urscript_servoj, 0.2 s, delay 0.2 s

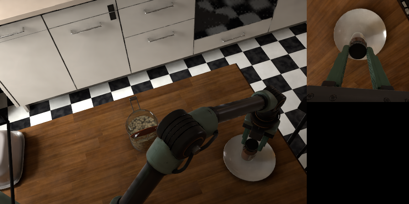R joints 26 36 87 57 156, 427 -211 1056, 0 0 -100, -4 -100 0, 36. Camera -27 -192 1888, 46 31 -83, 45 -89 -8
servoj([0.4595, 0.6295, 1.5220, 0.9917, 2.7230])
rq_move(139)

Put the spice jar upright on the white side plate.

servoj([0.4687, 0.6752, 1.5070, 0.9608, 2.7271])
rq_move(147)
